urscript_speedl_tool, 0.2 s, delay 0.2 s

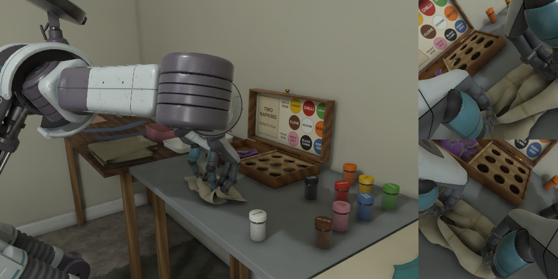R 2 452 1019, -32 93 -19, 80 37 47, 0, tips 23 57 150, 31 68 153, 6 67 153. L -43 476 1171, -11 99 -4, -95 -12 -30, 0, tips 22 -53 149, 30 -71 152, 6 -73 152. Base. Camera 497, -1 28 96, 100 4 0

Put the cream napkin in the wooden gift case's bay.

speedl(in_tool([0.000, 0.000, 0.000, 0.00, 0.00, 0.00]), a=5) # right
rq_move(255) # right
set_thumb([0.000, 0.000, 0.000]) # right
set_index([0.000, 0.000, 0.000]) # right
set_middle([0.000, 0.000, 0.000]) # right
speedl(in_tool([-0.005, 0.011, -0.007, 0.00, 0.00, 0.00]), a=5) # left
rq_move(255) # left
set_thumb([0.003, -0.013, -0.003]) # left
set_index([-0.001, 0.008, 0.002]) # left
set_middle([-0.001, 0.012, -0.002]) # left
set_base([0.000, 0.000, 0.00])
